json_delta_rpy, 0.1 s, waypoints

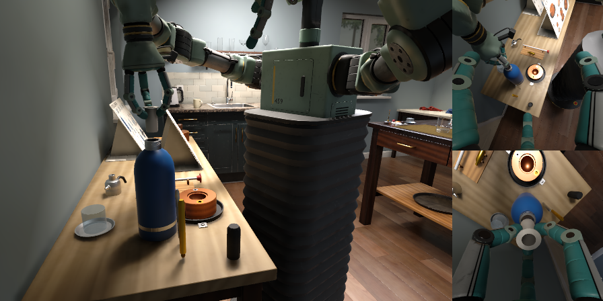R 570 -9 313, -10 0 -99, 23 97 -2, 22, tips 0 -17 146, 17 10 146, -17 10 146. L 445 144 514, 5 -74 -67, -91 -31 28, 142, tips 0 82 147, 71 -41 147, -71 -41 147. Base. Camera 811 599 391, -58 -77 -26, -80 60 1

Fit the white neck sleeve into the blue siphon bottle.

{"right": {"position": {"x": 0.5, "y": 1.9, "z": -14.5}, "rotation": {"roll": -0.1, "pitch": 0.0, "yaw": 0.0}, "grip": 0.06, "thumb": {"thumb_x": 0.0, "thumb_y": 11.9, "thumb_z": -5.3}, "index": {"index_x": -15.9, "index_y": -9.6, "index_z": -9.3}, "middle": {"middle_x": 16.7, "middle_y": -9.6, "middle_z": -9.0}}, "left": {"position": {"x": 0.1, "y": 0.2, "z": 0.0}, "rotation": {"roll": 0.0, "pitch": -0.1, "yaw": 0.0}}, "base": {"forward": -0.6, "left": 0.6, "turn_left": 0.0}}
